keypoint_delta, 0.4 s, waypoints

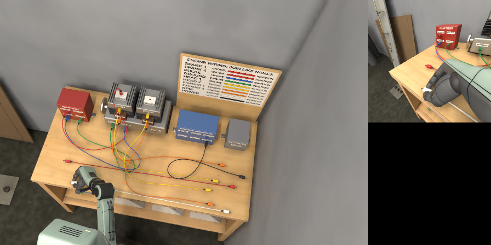R -424 1729 507, -60 79 -13, -16 4 99, 0, tips 20 42 148, 22 70 150, 8 52 79, -14 50 71. Base. Camera 1746, 5 90 44, 100 -6 0

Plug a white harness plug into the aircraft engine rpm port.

R500484500499501504501501495t500510497i501491497m500501497r500501497 B500500500
